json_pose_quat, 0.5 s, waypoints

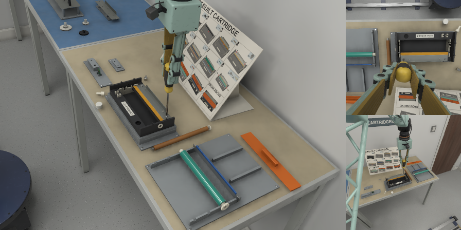R 669 -499 223, 0 0 -100, 15 99 0, 30. Base. Camera 197 -1220 818, 43 62 -66, 86 -50 8
{"arm": {"position": [0.669, -0.499, 0.223], "rotation": [0.001, -0.075, -0.997, -0.001], "gripper": 0.030}, "base": [0.000, 0.000, 0.000]}

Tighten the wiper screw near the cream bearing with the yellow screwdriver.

{"arm": {"position": [0.671, -0.500, 0.224], "rotation": [0.002, 0.321, -0.947, 0.000], "gripper": 0.021}}
